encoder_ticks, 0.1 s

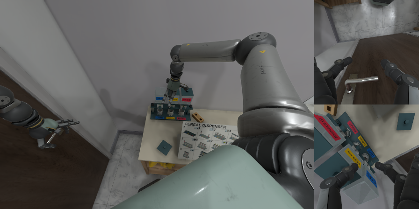R joints 110 47 -124 87 -72 14 7, 577 -366 331, 1 -1 -100, -52 85 -2, 35, tips 0 -27 145, 23 99 132, 0 25 146, -23 102 130. L joints 107 48 -118 94 -74 10 92, 554 332 323, 0 0 -100, -74 68 0, 60, tips 0 40 145, 23 -103 129, 0 -38 147, -23 -102 129. Torso joints 881. Base. Head -25 48. Camera 127 -33 856, 60 -28 -75, -42 -91 0
3304,2581,636,3039,1232,2203,2128,35,0,-27,145,23,99,132,0,25,146,-23,102,130,3267,2597,701,3114,1207,2162,3090,60,0,40,145,23,-103,129,0,-38,147,-23,-102,129,881,0,0,2048,1765,2595

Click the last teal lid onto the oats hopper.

3271,2608,652,3144,1254,2145,2210,36,0,-27,145,23,102,129,0,26,146,-23,102,129,3267,2597,701,3114,1207,2162,3090,61,0,40,145,23,-102,130,0,-39,147,-23,-102,129,881,0,0,2048,1767,2595
